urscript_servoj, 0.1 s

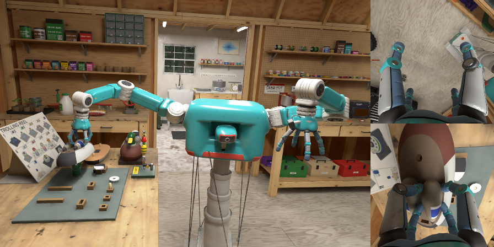R joints 51 114 -61 84 -74 82 109, 317 -698 189, -1 -12 -99, 54 84 -11, 44, tips 0 -29 121, 28 0 121, 0 29 121, -30 0 122. L joints 99 57 -66 81 -76 106 -42, 508 248 301, 1 0 -100, 0 -100 0, 126, tips 0 73 123, 73 0 123, 0 -73 123, -73 0 123. Torso joints 412. Base. Camera 1360 -50 569, -97 -13 -23, -14 99 4
servoj([0.8939, 1.9884, -1.0631, 1.4628, -1.3000, 1.4326, 1.9067]) # right
rq_move(166) # right
set_thumb([0.000, -0.029, 0.121]) # right
set_index([0.028, 0.000, 0.121]) # right
set_middle([0.000, 0.029, 0.121]) # right
set_ring([-0.030, 0.000, 0.122]) # right
servoj([1.7327, 1.0012, -1.1578, 1.4112, -1.3230, 1.8566, -0.7353]) # left
rq_move(0) # left
set_thumb([0.000, 0.073, 0.123]) # left
set_index([0.073, 0.000, 0.123]) # left
set_middle([0.000, -0.073, 0.123]) # left
set_ring([-0.073, 0.000, 0.123]) # left
set_torso([0.412])
set_base([0.000, 0.000, 0.0000])

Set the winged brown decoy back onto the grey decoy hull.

servoj([0.8953, 1.9923, -1.0604, 1.4687, -1.3028, 1.4330, 1.9109]) # right
rq_move(195) # right
set_thumb([0.000, 0.003, 0.103]) # right
set_index([-0.014, -0.001, 0.092]) # right
set_middle([0.000, -0.014, 0.091]) # right
set_ring([0.014, -0.001, 0.091]) # right
servoj([1.7314, 1.0032, -1.1576, 1.4135, -1.3231, 1.8555, -0.7353]) # left
set_base([-0.060, 0.000, 0.0017])
